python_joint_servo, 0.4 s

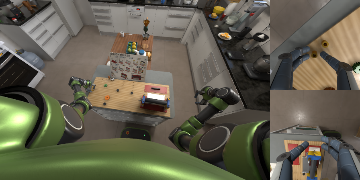R joints 40 4 124 29 -97 144, 426 -440 1164, 0 0 -100, -99 -14 0, 32, tips 0 -25 146, 12 24 146, -12 24 147. L joints 45 28 48 41 -79 83, 510 554 929, -1 0 -100, 73 -68 -1, 28, tips 0 23 145, 12 -22 147, -12 -22 147. Torso joints 839. Base. Head 8 62. Camera 98 9 1825, 46 6 -88, 13 -99 0
right.servo_j([0.697, 0.064, 2.164, 0.499, -1.695, 2.507])
right.gripper.move(0.032)
right.move_thumb(0.000, -0.025, 0.146)
right.move_index(0.012, 0.024, 0.146)
right.move_middle(-0.012, 0.024, 0.147)
left.servo_j([0.789, 0.496, 0.846, 0.709, -1.378, 1.449])
left.gripper.move(0.028)
left.move_thumb(0.000, 0.023, 0.145)
left.move_index(0.012, -0.022, 0.147)
left.move_middle(-0.012, -0.022, 0.147)
torso.move(0.839)
base.move(0.000, 0.000, 0.000)
head.move(0.133, 1.081)

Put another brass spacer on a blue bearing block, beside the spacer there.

right.gripper.move(0.033)
right.move_index(0.012, 0.024, 0.147)
left.servo_j([0.789, 0.496, 0.840, 0.710, -1.372, 1.443])
left.gripper.move(0.021)
left.move_thumb(0.000, 0.018, 0.146)
left.move_middle(-0.012, -0.019, 0.148)
